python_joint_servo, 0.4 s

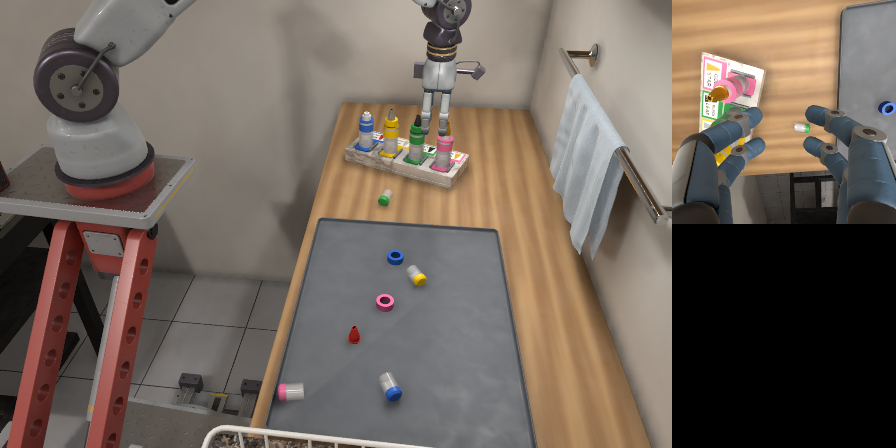R joints 61 50 77 1 51 120, 518 -590 200, 3 -1 -100, -100 2 -3, 42, tips 18 -29 146, 18 30 146, -18 29 146, -18 -29 146. Torso joints 562. Base. Camera -582 -596 739, 78 17 -60, 20 -98 -1
arm.servo_j([1.059, 0.869, 1.352, 0.021, 0.896, 2.093])
arm.gripper.move(0.042)
arm.move_thumb(0.018, -0.029, 0.146)
arm.move_index(0.018, 0.030, 0.146)
arm.move_middle(-0.018, 0.029, 0.146)
arm.move_ring(-0.018, -0.029, 0.146)
torso.move(0.562)
base.move(0.000, 0.000, 0.000)

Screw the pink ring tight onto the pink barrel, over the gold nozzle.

arm.servo_j([1.192, 0.809, 1.578, 0.023, 0.743, 1.455])
arm.move_index(0.018, 0.029, 0.146)
